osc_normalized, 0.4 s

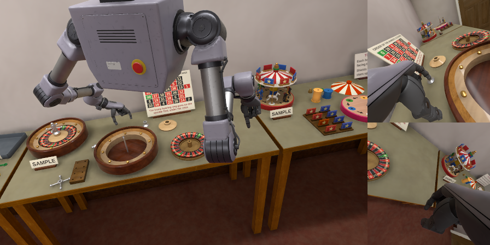R 242 -332 230, -32 -20 -93, 94 4 -33, 10, tips 15 29 124, 22 64 126, 5 44 74, -11 40 66, -27 38 59. L 309 405 99, -2 -19 -98, -73 67 -12, 51, tips 15 -1 124, 24 -91 125, 5 -43 74, -11 -40 67, -27 -38 59. Base. Camera -663 -442 879, 75 35 -57, 36 -93 -10

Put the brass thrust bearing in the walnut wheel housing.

[0.000, 0.000, 0.000, 0.000, 0.000, 0.000, 0.80, 0.000, 0.000, 0.000, 0.000, 0.000, 0.000, 0.000, 0.000, 0.000, 0.000, 0.000, 0.000, 0.000, 0.000, 0.000, -0.098, 0.230, -0.112, -0.144, 0.248, 0.332, 0.43, -0.001, -0.089, -0.095, -0.012, 0.089, -0.090, 0.000, 0.000, 0.000, 0.000, 0.000, 0.000, 0.000, 0.000, 0.000, 0.000, 0.000, 0.000]
